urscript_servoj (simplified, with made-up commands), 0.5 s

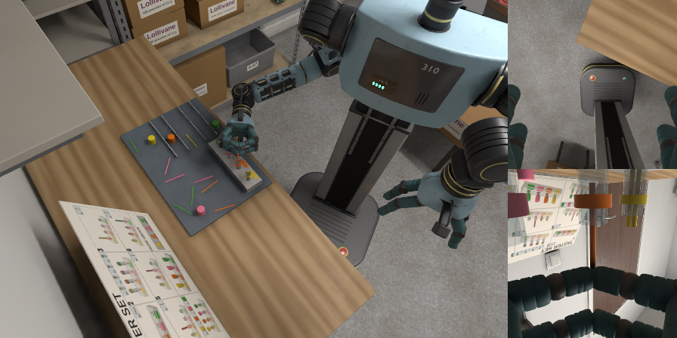R joints -40 -7 40 115 -65 66 -12, 331 -323 124, 90 43 0, -43 90 0, 0, tips 19 -5 108, 19 6 109, -19 5 108, -19 -5 108. L joints 102 37 -76 101 -76 109 -22, 434 127 370, 0 0 -100, 0 -100 0, 112, tips 19 66 131, 19 -66 131, -19 -66 131, -19 66 131. Torso joints 783. Base. Camera 830 -38 965, -48 -22 -85, -48 88 4
right: servoj([-0.6937, -0.1250, 0.6985, 1.9989, -1.1339, 1.1468, -0.2079])
right: rq_move(255)
right: set_thumb([0.019, -0.005, 0.108])
right: set_index([0.019, 0.006, 0.109])
right: set_middle([-0.019, 0.005, 0.108])
right: set_ring([-0.019, -0.005, 0.108])
left: servoj([1.7820, 0.6514, -1.3245, 1.7675, -1.3202, 1.8988, -0.3913])
left: rq_move(0)
left: set_thumb([0.019, 0.066, 0.131])
left: set_index([0.019, -0.066, 0.131])
left: set_middle([-0.019, -0.066, 0.131])
left: set_ring([-0.019, 0.066, 0.131])
set_torso([0.783])
set_base([0.000, 0.000, 0.0000])

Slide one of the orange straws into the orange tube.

right: servoj([-0.6739, -0.1218, 0.6900, 1.9429, -1.1325, 1.1569, -0.2484])
right: set_thumb([0.019, 0.005, 0.100])
right: set_index([0.019, -0.010, 0.094])
right: set_middle([-0.019, -0.010, 0.095])
right: set_ring([-0.019, 0.010, 0.094])
